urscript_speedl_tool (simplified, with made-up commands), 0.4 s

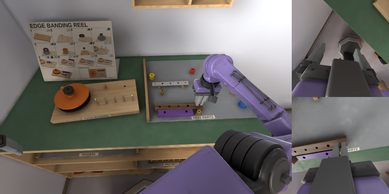R 247 521 378, 0 100 0, 100 0 4, 9. L -433 433 104, 0 100 0, 85 0 52, 94. Base. Head -31 52. Camera 1383, 0 79 61, 100 0 0

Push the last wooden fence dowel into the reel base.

right: speedl(in_tool([0.003, -0.016, -0.090, 0.00, 0.00, 0.00]), a=5)
right: rq_move(255)
left: speedl(in_tool([0.000, 0.000, 0.000, 0.00, 0.00, 0.00]), a=5)
left: rq_move(0)
set_base([0.000, 0.000, 0.000])
set_head([0.00, 0.00])
